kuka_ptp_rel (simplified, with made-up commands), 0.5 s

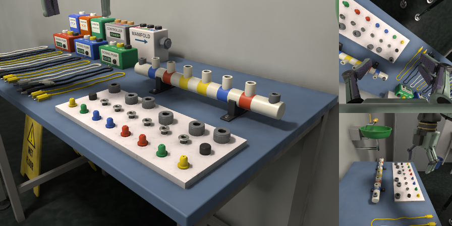R joints -71 118 58 114 51 104 90, 570 13 1017, 0 0 -100, -56 83 0, 111. Torso joints 550. Base. Camera 252 -593 1099, 62 66 -43, 72 -69 -2

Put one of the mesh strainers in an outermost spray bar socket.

PTP_REL {A1 2.50, A2 -4.11, A3 6.26, A4 5.74, A5 5.90, A6 -5.46, A7 -60.12}
GRIP(49.1)
